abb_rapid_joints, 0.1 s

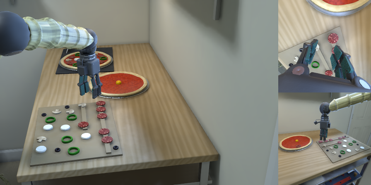R joints 119 31 60 109 110 70 16, 689 -50 84, 0 1 -100, 78 -62 0, 52. Torso joints 566. Camera 685 -1385 715, 14 89 -44, 99 -16 -1
MoveAbsJ [119.3,30.7,60.4,108.5,110.5,69.9,16.0], vmax, fine, tool0;
g_MoveTo 51.6;
Set_torso [566.1];

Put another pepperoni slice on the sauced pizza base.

MoveAbsJ [119.7,35.8,59.8,111.4,109.0,71.5,4.8], vmax, fine, tool0;
